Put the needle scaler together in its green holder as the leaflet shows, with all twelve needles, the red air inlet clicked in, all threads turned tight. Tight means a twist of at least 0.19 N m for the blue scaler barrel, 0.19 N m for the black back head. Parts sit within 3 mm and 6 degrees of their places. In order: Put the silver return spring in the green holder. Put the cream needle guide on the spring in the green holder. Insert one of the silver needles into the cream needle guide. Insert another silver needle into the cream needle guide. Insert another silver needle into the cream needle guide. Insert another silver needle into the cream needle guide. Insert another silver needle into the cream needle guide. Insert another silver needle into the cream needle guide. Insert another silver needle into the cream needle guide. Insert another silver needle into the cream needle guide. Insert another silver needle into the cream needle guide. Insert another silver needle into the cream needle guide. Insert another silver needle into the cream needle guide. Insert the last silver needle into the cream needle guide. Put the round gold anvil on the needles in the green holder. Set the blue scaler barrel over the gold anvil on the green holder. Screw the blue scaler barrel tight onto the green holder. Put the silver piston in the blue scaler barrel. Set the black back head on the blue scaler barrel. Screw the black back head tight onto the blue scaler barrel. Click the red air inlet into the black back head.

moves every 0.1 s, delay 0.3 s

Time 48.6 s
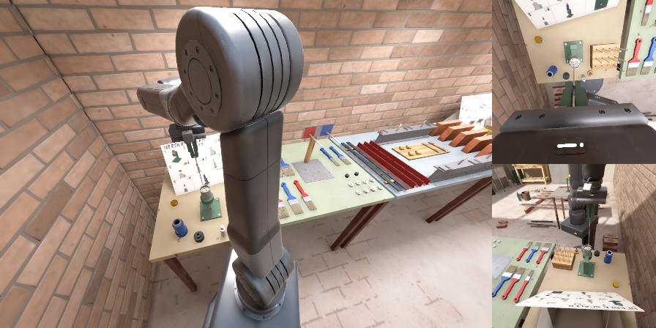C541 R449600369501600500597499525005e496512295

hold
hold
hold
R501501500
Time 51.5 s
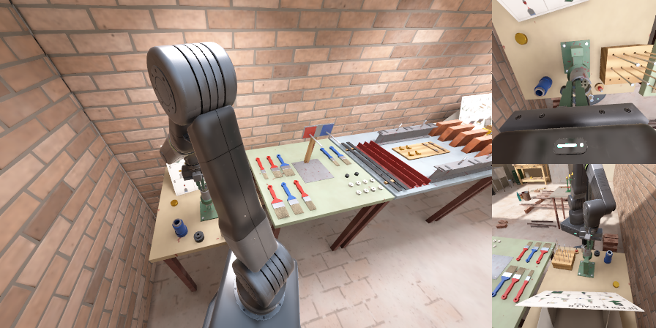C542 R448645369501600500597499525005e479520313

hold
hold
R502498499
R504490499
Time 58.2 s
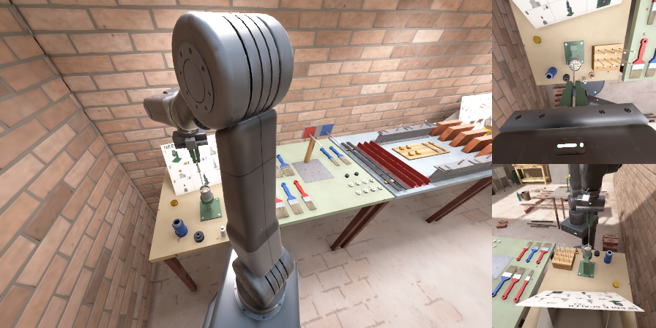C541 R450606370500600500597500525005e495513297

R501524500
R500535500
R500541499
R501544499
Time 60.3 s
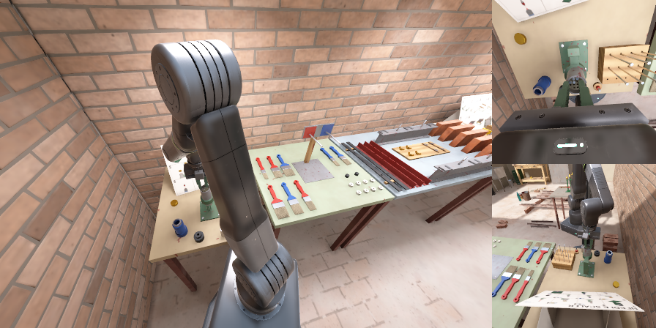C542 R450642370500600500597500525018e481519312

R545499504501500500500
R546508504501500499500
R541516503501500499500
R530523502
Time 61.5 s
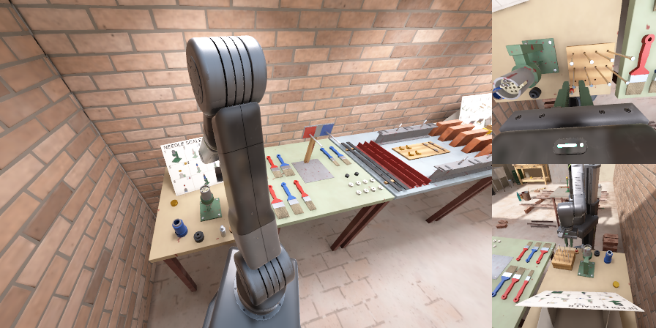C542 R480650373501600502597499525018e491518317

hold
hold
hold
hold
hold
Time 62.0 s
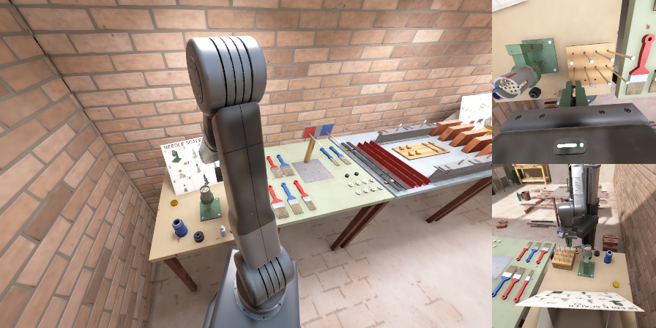C541 R480651373501600502597499525005e490518317

hold
R501486500
R501472500
R501462500
R500457500
R496456499
R491457498
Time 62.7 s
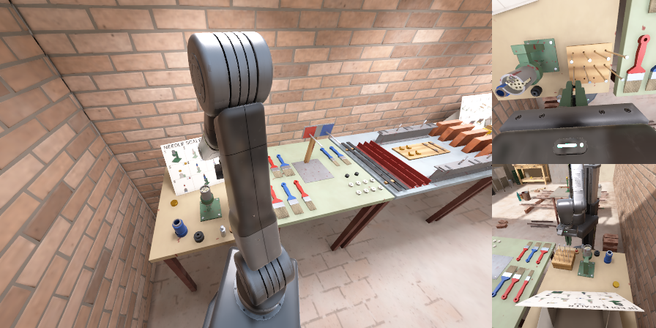C542 R480645373501600502597499525005e493516312

R483458498499500500500
R477459498499500501500
R472461498499500501500
R470462497
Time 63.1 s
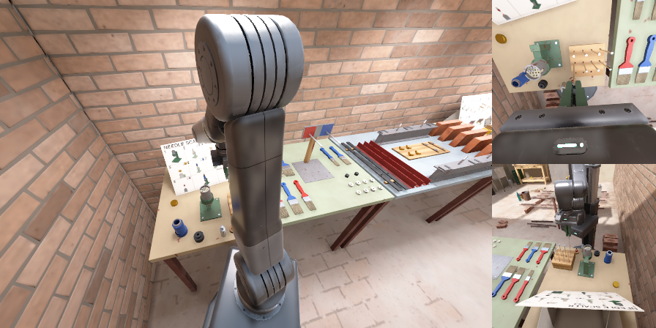C541 R478626373501600502597499525005e499513300

R467465496
R467470496499500501500
R471480497
R477491498
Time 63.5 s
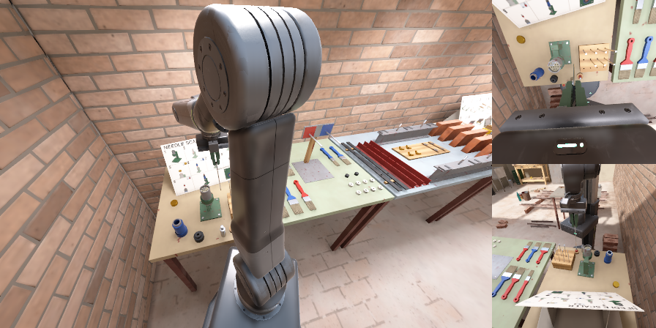C541 R467608372500600501597499525005e500512294

R485502499
R494508499
R499507499
R500503499
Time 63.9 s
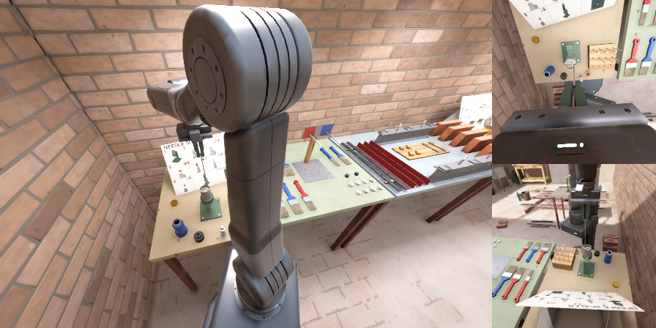C541 R454599370500600500597500525005e498512295

hold
R501500500
hold
hold
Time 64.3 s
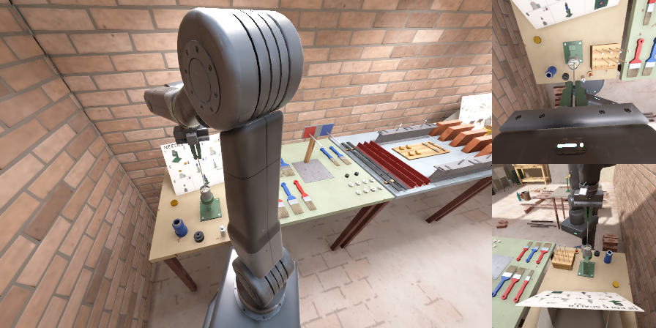C541 R452602370500600500597500525005e497512296

hold
R501502499
R501504499
R501505500
R502505500
R502506499
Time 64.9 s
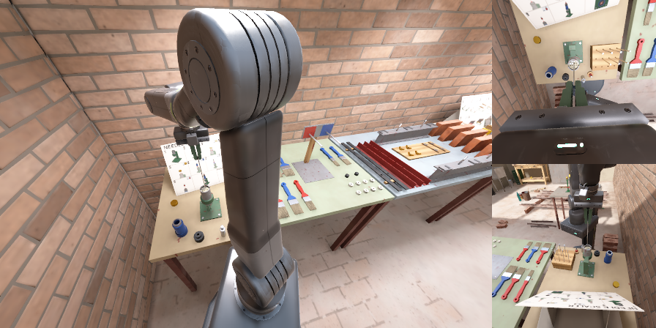C541 R452603370500600500597500525005e497512296

R501506499
R501505500
R501504500
hold
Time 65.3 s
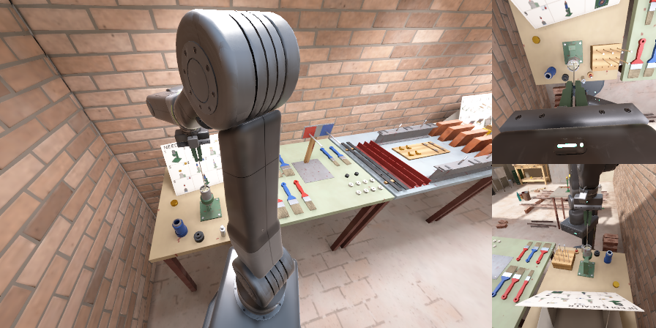C541 R452605370500600500597500525005e496512296

hold
hold
R501511499
R501523499
R500534500
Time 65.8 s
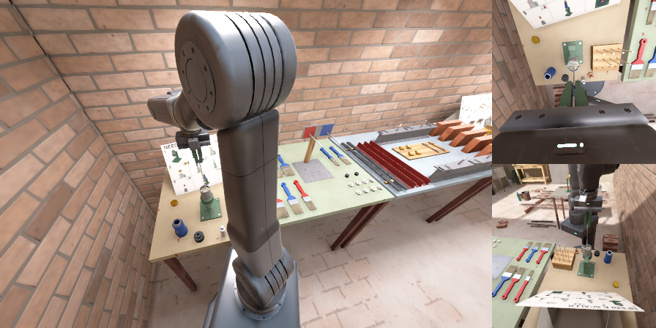C541 R452607370500600500597500525005e496513297

R500541500
R501545499
R501545499
R501543499
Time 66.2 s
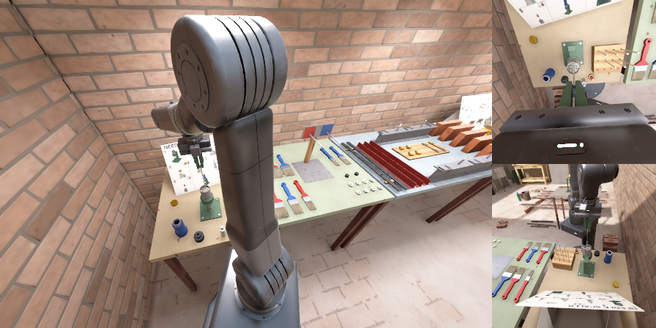C541 R452616370500600500597500525005e493513300

R501538500
R501528500
R501519499500500500513
R501509499
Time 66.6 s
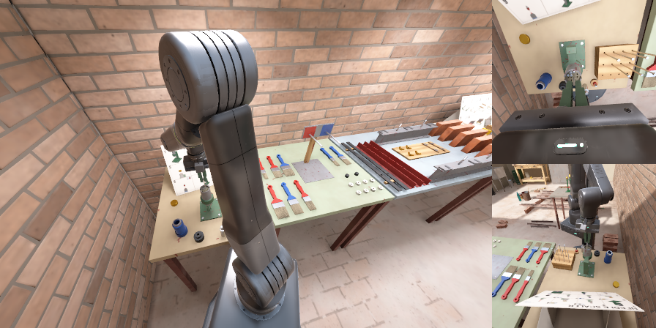C541 R452636370500600500597500525005e485517309

hold
hold
hold
hold
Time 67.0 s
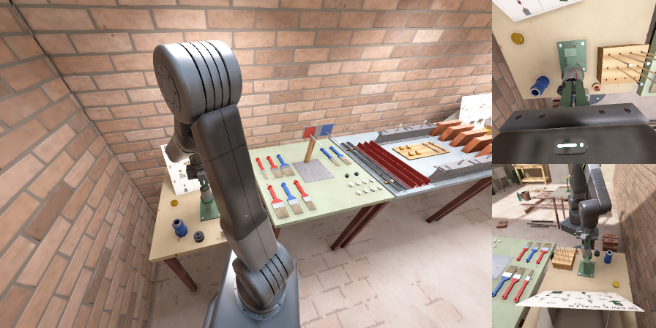C542 R452645370500600499597500525015e481519314

hold
R504489500
R509479500
R522478502501500500500
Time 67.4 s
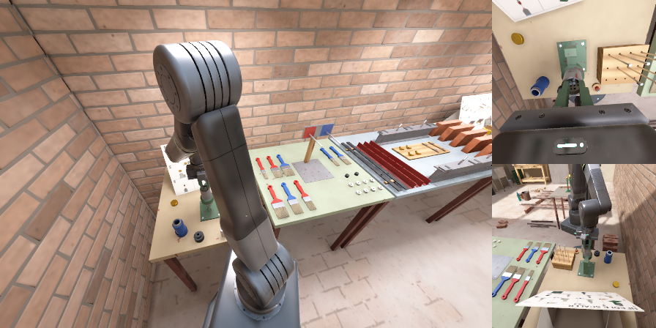C541 R452645370500600500597500525018e481519314

R535483504
R546490505
R550498506501500499500
R551508506
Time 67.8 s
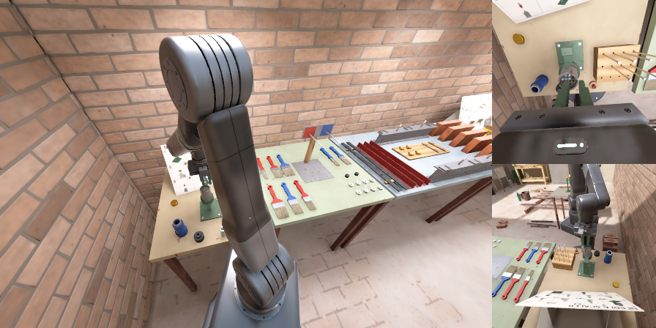C541 R456639371500600500597500525018e486517310

R547515505501500499500
R537521504
R525525502
R512524501
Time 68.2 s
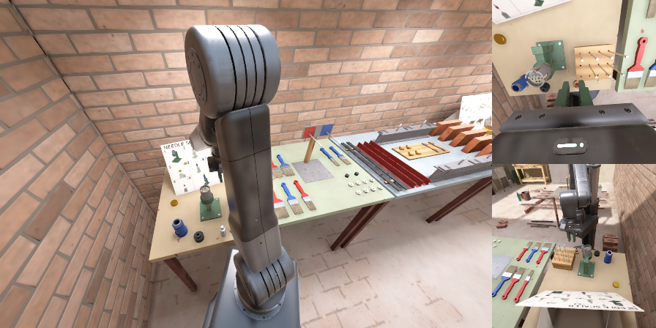C541 R477638374500600501597499525018e494515308

R504519500
R501510500
R500503499
hold
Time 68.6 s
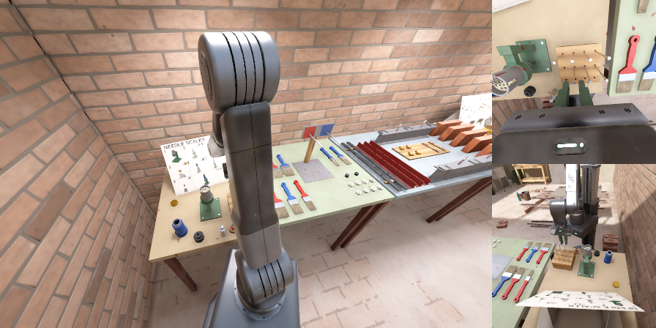C542 R488648375501600501597499525018e495517316

R501500499501500500482
hold
hold
hold
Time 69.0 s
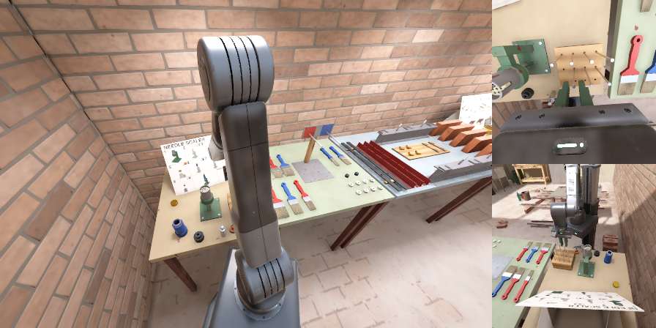C541 R488650375501600502597499525018e494518318

hold
hold
hold
hold
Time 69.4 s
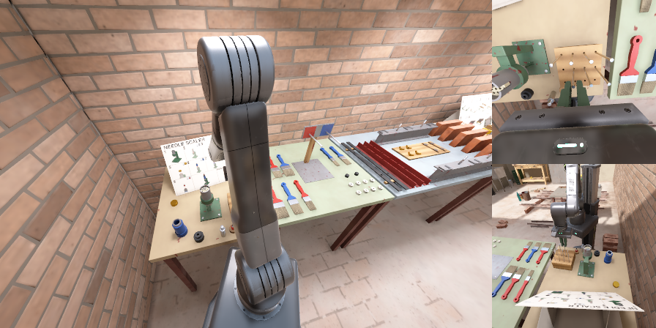C542 R489651375501600502597498525005e494518318

R500485500
R500470500
R501460499
R500456499
R494455499
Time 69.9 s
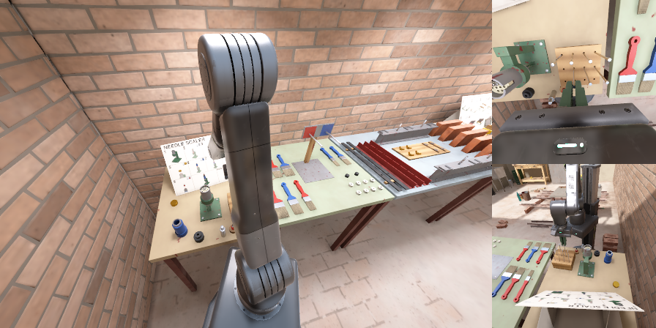C542 R489646375501600502597498525005e495517316

R487457498
R479459497499500500500
R472460496
R466461496499500501500
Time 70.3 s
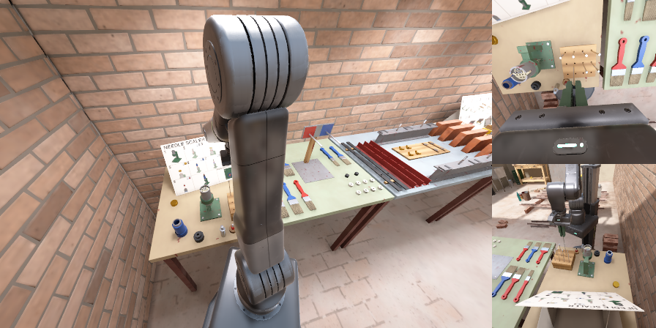C541 R486627375501600503597498525005e500513303

R464464496
R462467495
R461471495
R464480495499500501500
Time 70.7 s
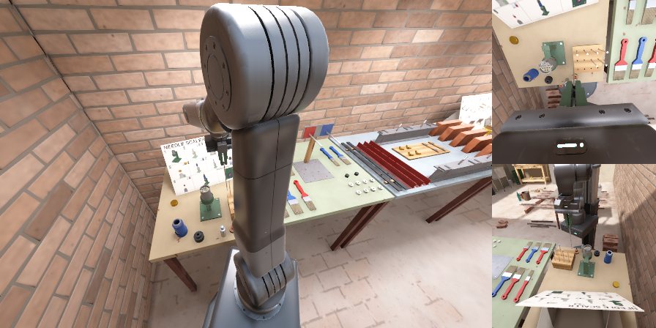C541 R474610373501600502597499525005e502512294

R471491496
R482501498
R492508499
R498508499
